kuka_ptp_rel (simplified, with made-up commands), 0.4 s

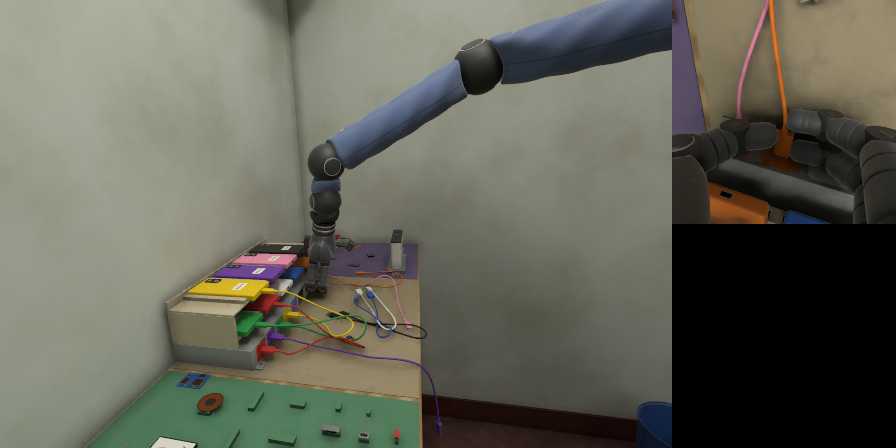R joints 90 21 -121 68 -59 -6 29, 984 -231 815, 24 -16 -96, -33 91 -24, 7, tips 0 -17 158, 15 11 159, -15 16 159. Torso joints 782. Base. Camera 495 499 1200, 49 -84 -23, -87 -49 -5

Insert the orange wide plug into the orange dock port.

PTP_REL {A1 -0.29, A2 -0.84, A3 0.12, A4 -1.87, A5 -0.04, A6 0.71, A7 -0.77}
GRIP(0.0)
SET_thumb({thumb_x 0.0, thumb_y 3.2, thumb_z -1.8})
SET_index({index_x 0.0, index_y -2.0, index_z -1.7})
SET_middle({middle_x 0.0, middle_y -3.3, middle_z -0.4})
